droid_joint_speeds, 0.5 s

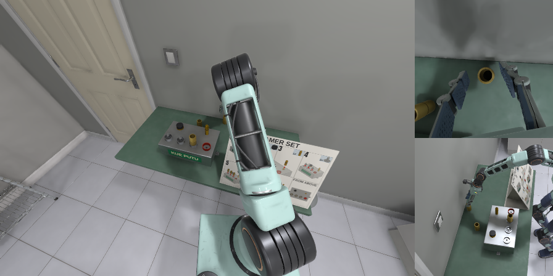R joints -20 53 -28 79 41 31 152, 740 39 110, 43 3 -90, 6 -100 0, 60. Torso joints 372. Camera -2 138 704, 65 3 -76, 4 -100 0

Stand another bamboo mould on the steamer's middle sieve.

[0.01, 0.03, 0.01, -0.02, 0.01, -0.01, 0.00, 0.56, 0.000]
